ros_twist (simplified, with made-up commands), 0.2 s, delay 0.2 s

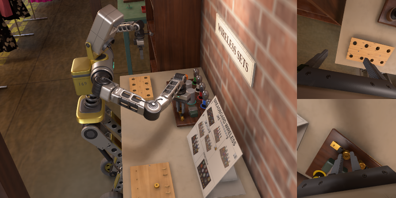R 478 -159 62, 0 -9 -100, -77 63 -5, 23. L 290 370 192, 0 0 -100, 0 -100 0, 110. Base. Camera 241 -1636 1216, 3 82 -58, 99 -9 -7

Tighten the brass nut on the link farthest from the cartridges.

right_twist: {linear: {x: 0.000, y: 0.000, z: 0.000}, angular: {x: -0.01, y: -0.21, z: -2.13}}
right_gripper: {position: 0.018}
left_twist: {linear: {x: 0.000, y: 0.000, z: 0.000}, angular: {x: 0.00, y: 0.00, z: 0.00}}
left_gripper: {position: 0.110}
cmd_vel: {linear: {x: 0.000, y: 0.000}, angular: {z: 0.00}}
